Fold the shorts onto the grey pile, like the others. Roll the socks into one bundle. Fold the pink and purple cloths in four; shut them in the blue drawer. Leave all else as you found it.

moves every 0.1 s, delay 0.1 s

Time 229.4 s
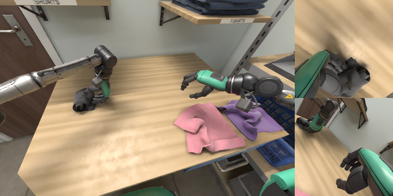C547 R545579332467590529431456558030t515524624i521570625m504569625r487571622l472572609e629545238 L440597336415553495447415497034t515477624i521429625m504428625r487428622l472426609e417546276 E488536

L509494500t500502500i500499500m500499500r500499500l500499500
L508489500
L507485500t500503500i500498500m500498500r500497500l500498500
L505481500i500498500l500498500
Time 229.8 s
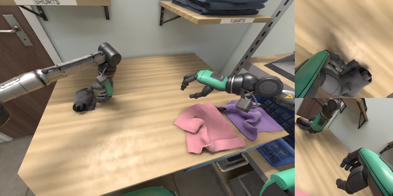C547 R545579332467590529431456558030t515524624i521570625m504569625r487571622l472572609e629545238 L443594336415553495447415497037t515479624i521427625m504427625r487427622l472425609e419545277 E488536

L503483500
L502490500
hold
hold
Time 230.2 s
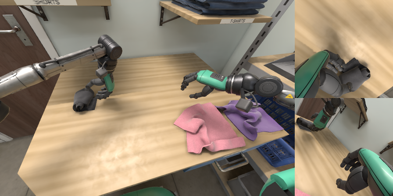C547 R545579332467590529432456558030t515524624i521570625m504569625r487571622l472572609e629545238 L444589336415553495447415497039t515480624i521426625m504426625r487425622l472424609e419543278 E488536

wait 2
L499497500500500497500t500501500i500499500m500499500r500499500l500499500
L497493500500499494500t500503500i500497500m500497500r500497500l500497500
L495488500500499489500t500504500i500496500m500496500r500496500l500496500
L493485499501498485500i500498500r500498500
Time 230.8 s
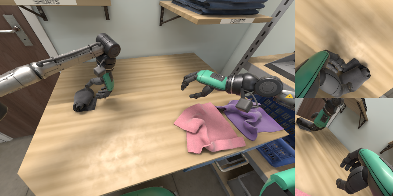C547 R545579332467590529432456558030t515524624i521570625m504569625r487571622l472572609e629545238 L444588336417556495444417496042t515481624i521425625m504425625r487424622l472422609e418543277 E488536

L491485499501498482500t500506500i500495500m500495500r500495500l500495500e477496489
L490487499501498481500t500502500i500498500m500498500r500498500l500498500
L490491500502498480500t500506500i500494500m500494500r500494500l501496500
L490495500502498480500t500502500i500498500m500498500r500498500l500498500
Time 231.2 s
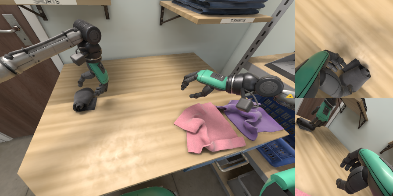C548 R545578332467590529432456558030t515524624i521570625m504569625r487571622l472572609e629545238 L441583335433574494426433494052t515487624i521420625m504420625r487419622l472417609e410541273 E488536

L488498499502498481500t500506500i500494500m500494500r500494500l501496500
L487499499502499481500t500502500i500498500m500498500r500498499l500498500
L487499499502499481500t500506500i500494500m500494500r500494499l500496500
L487500499502498480500t500502500i500498500m500498500r500498500
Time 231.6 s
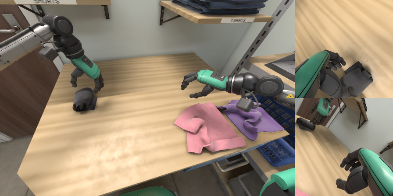C548 R545578332467590529432456558030t515524624i521570625m504569625r487571622l472572609e629545238 L438582335455589496411455490061t515491624i521415626m504415625r487414622l473413609e401545266 E488536

L487501499502498480500t500507500i500494500m500494500r500494500l500496499
L487501499502498481500t500502500i500498500m500498500r500498500
L488501499502499481500t500506500i500494500m500494500r500494500l500494498
L488503499502499480500t500502500i500498500m500498500r500498500l500497499
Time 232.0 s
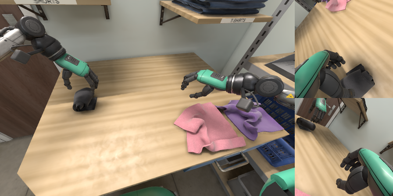C548 R545578332467590529432456558030t515524624i521570625m504569625r487571622l472572609e629545238 L433583335485599499402485486072t515497624i521410626m504410625r487409621l472408608e394550258 E488536

L489511499502499480500t500506500i500494500m500494500r500494500l500495498
L489519500502498481500t500502500i500498500m500498500r500498500l500498499
L492525500502498484500t500505500i500496500m500495500r500496500l500496498e497515488
L494527500502499487500e499513491
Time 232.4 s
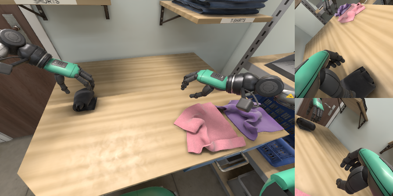C548 R545578332467590529432456558030t515524624i521570625m504569625r487571622l472572609e629545238 L430587335509600502402509485082t515502624i521404626m504405625r487404622l472404607e393556254 E488536

L497526500501499493500
L500523500
L501518500500500500500
L501515500
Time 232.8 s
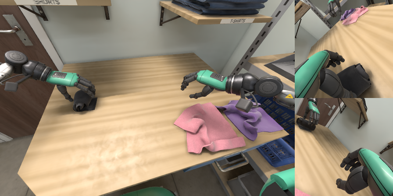C547 R545579332467590529431456558030t515524624i521570625m504569625r487571622l472572609e629545238 L429598335521598503404521484088t515505624i521402626m504402625r487402622l472401605e393561251 E488536

L500511500
L500506500
L500502500
hold
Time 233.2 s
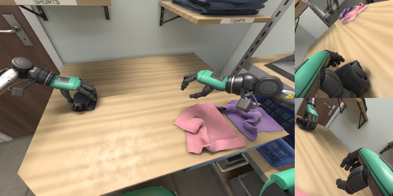C547 R545579332467590529431456558030t515524624i521570625m504569625r487571622l472572609e629545238 L429602335521598503404521484088t515505624i521402626m504402625r487402622l472401605e394562251 E488536

hold
Lt501498501m500501500r501500500l500497499
Lt500497501r501504500l500501501
Lt500493501i500502500m500502500r500505500l500505503
Lt500498500m500503500r500502500l500502501
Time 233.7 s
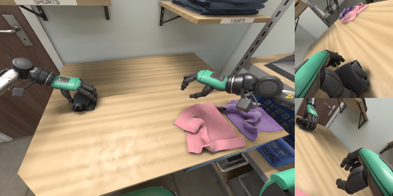C547 R545579332467590529432456558030t515524624i521570625m504569625r487571622l472572609e629545238 L429602335520598503404521484084t515502625i521403626m504403625r488405622l472402606e394562251 E488536

Li500501500m500501500r500502500l500504502
Lt500496500i500503500m500502500r500503500l500503501
Lt500500499i499500500m500501500r500501500l500502501
Lt500496500i500502500m500502500r500502500l500502501
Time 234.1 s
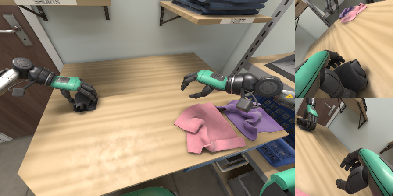C547 R545579332467590529432456558030t515524624i521570625m504569625r487571622l472572609e629545238 L429602335520598503404521484079t515499625i521406626m504405625r488408622l472407608e394562251 E488536

Lt500502500i500500499m501500500r499500500l500499500
Lt500496500i500502500m500502500r500503500l500502501
Lt500499500i500501500m500502500r500499500l500499500
Lt500498500i500502500m500501500r500503500l500502501
Lt500494500i500505500m500503500r500503500l500503501
